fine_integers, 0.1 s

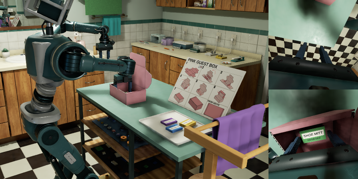R 492 42 28, 0 0 -100, 100 -5 0, 94. L 488 276 197, -1 0 -100, -100 2 1, 44. Base. Camera -438 -1459 641, 53 78 -32, 83 -56 0
49241,4203,2806,22708,21661,34,9372,48769,27604,19672,21986,-22329,-154,4364,0,0,0

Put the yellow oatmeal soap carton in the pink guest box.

49127,3675,7606,22723,21657,41,9372,48747,27601,19695,21987,-22332,-149,4364,0,-2,0
